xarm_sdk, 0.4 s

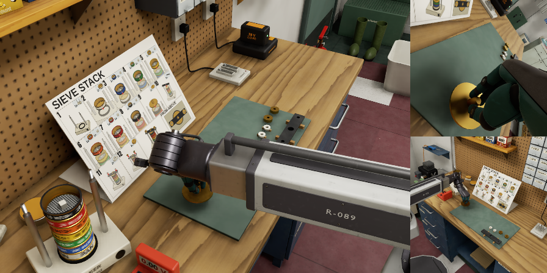R 585 12 71, -14 -5 -99, 28 -96 0, 6, tips 15 37 121, 24 59 122, 6 57 122, -8 28 66, -17 30 58. Base. Camera 166 541 794, 46 -62 -64, -80 -60 0
arm.set_servo_cartesian([584.6, 12.0, 71.4, 179.7, 8.3, 16.2])
arm.set_gripper_position(59)
arm.move_thumb(14.9, 36.6, 121.4)
arm.move_index(24.4, 59.2, 122.2)
arm.move_middle(5.5, 56.9, 122.4)
arm.move_ring(-7.6, 27.7, 66.4)
arm.move_little(-16.6, 30.0, 57.9)
base.move(0.0, 0.0, 0.0)

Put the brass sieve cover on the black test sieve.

arm.set_servo_cartesian([636.7, 24.2, 101.8, 180.1, 8.5, 22.3])
arm.set_gripper_position(0)
arm.move_thumb(16.8, 50.1, 116.4)
arm.move_index(22.7, 50.6, 120.3)
arm.move_middle(5.5, 51.3, 120.2)
arm.move_ring(-8.6, 28.6, 64.0)
arm.move_little(-16.8, 31.5, 56.6)
